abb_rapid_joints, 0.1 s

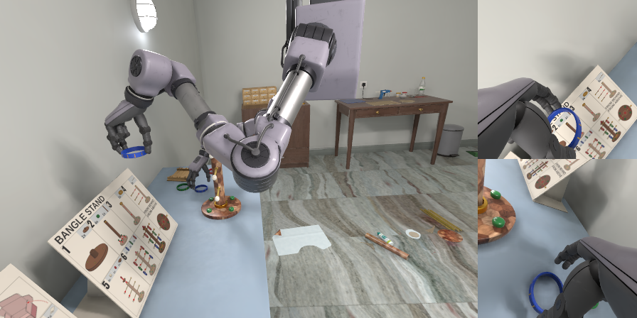R joints 32 -5 49 30 -63 -68, 580 -128 799, -1 0 -100, 50 87 0, 84, tips 15 -2 124, 25 96 125, 5 97 125, -11 40 66, -27 38 59. L joints 15 50 128 45 -95 28, 481 400 1173, 0 0 -100, -100 0 0, 63, tips 15 -7 124, 24 -84 125, 5 -85 125, -12 -43 56, -28 -40 52. Torso joints 564. Base. Camera 6 952 1380, 30 -88 -36, -95 -29 -7
T_ROB_R: MoveAbsJ [31.7,-4.9,48.7,30.1,-63.0,-67.9], vmax, fine, tool0;
T_ROB_R: g_MoveTo 83.8;
T_ROB_R: Set_thumb [15.4,-2.3,124.2];
T_ROB_R: Set_index [25.0,96.0,125.5];
T_ROB_R: Set_middle [5.0,96.9,125.3];
T_ROB_R: Set_ring [-11.3,39.7,65.9];
T_ROB_R: Set_little [-27.0,37.6,59.4];
T_ROB_L: MoveAbsJ [15.4,49.5,127.6,45.4,-94.6,27.6], vmax, fine, tool0;
T_ROB_L: g_MoveTo 62.8;
T_ROB_L: Set_thumb [14.7,-6.8,124.5];
T_ROB_L: Set_index [23.9,-84.4,125.4];
T_ROB_L: Set_middle [5.0,-84.8,125.1];
T_ROB_L: Set_ring [-11.8,-42.7,56.1];
T_ROB_L: Set_little [-27.7,-40.2,51.9];
Set_torso [563.7];
Set_base [0.0,0.0,0.0];

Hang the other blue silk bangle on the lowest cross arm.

T_ROB_R: MoveAbsJ [34.1,-4.5,41.7,31.9,-59.2,-70.7], vmax, fine, tool0;
T_ROB_R: g_MoveTo 84.1;
T_ROB_R: Set_thumb [15.3,-2.3,124.2];
T_ROB_R: Set_index [25.0,96.7,125.1];
T_ROB_R: Set_middle [5.0,96.7,125.3];
T_ROB_R: Set_ring [-11.2,39.7,65.8];
T_ROB_R: Set_little [-27.0,37.6,59.3];
T_ROB_L: g_MoveTo 48.2;
T_ROB_L: Set_thumb [15.2,-18.9,124.3];
T_ROB_L: Set_index [23.9,-77.9,125.3];
T_ROB_L: Set_middle [5.0,-79.2,124.5];
T_ROB_L: Set_ring [-11.6,-42.8,56.0];
T_ROB_L: Set_little [-27.4,-39.8,52.6];
